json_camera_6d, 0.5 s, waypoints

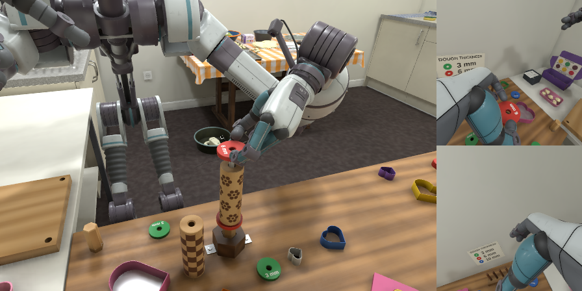R -199 -113 311, 76 60 25, -11 50 -86, 119, tips 21 -14 152, 30 130 154, 6 130 155. L 26 6 499, -68 60 43, 6 -53 84, 30, tips 24 -24 134, 24 -92 136, 9 -56 79. Camera 539, 1 -84 -54
{"right": {"position": [-0.199, -0.113, 0.311], "rotation": [0.636, -0.629, -0.447, -0.111, 0.499, -0.860], "gripper": 0.119, "thumb": [0.021, -0.014, 0.152], "index": [0.030, 0.130, 0.154], "middle": [0.006, 0.130, 0.155]}, "left": {"position": [0.026, 0.006, 0.499], "rotation": [-0.734, -0.598, -0.322, 0.064, -0.533, 0.844], "gripper": 0.030, "thumb": [0.024, -0.024, 0.134], "index": [0.024, -0.092, 0.136], "middle": [0.009, -0.056, 0.079]}}

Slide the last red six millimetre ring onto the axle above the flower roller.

{"right": {"position": [-0.199, -0.113, 0.311], "rotation": [0.636, -0.629, -0.447, -0.111, 0.499, -0.860], "gripper": 0.119, "thumb": [0.021, -0.014, 0.152], "index": [0.030, 0.130, 0.154], "middle": [0.006, 0.130, 0.155]}, "left": {"position": [0.027, 0.016, 0.505], "rotation": [-0.734, -0.597, -0.322, 0.064, -0.533, 0.843], "gripper": 0.014, "thumb": [0.024, -0.037, 0.129], "index": [0.026, -0.078, 0.131], "middle": [0.009, -0.056, 0.079]}}
